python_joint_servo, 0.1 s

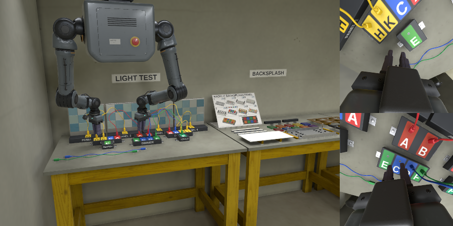R joints -10 13 -12 94 -36 -70 24, 364 -192 107, 14 6 -99, 45 -90 1, 22. L joints 5 6 -21 80 -41 -76 0, 401 103 107, 3 -4 -100, -87 -49 -1, 22. Torso joints 750. Base. Camera -1308 265 595, 91 -37 -21, -38 -93 -2
right.servo_j([-0.168, 0.232, -0.215, 1.645, -0.621, -1.213, 0.413])
right.gripper.move(0.022)
left.servo_j([0.081, 0.102, -0.368, 1.396, -0.715, -1.334, 0.005])
left.gripper.move(0.022)
torso.move(0.750)
base.move(0.000, 0.000, 0.000)

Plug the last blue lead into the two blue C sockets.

right.servo_j([-0.114, 0.171, -0.207, 1.566, -0.769, -1.378, 0.346])
left.servo_j([0.099, 0.131, -0.397, 1.367, -0.763, -1.454, -0.031])
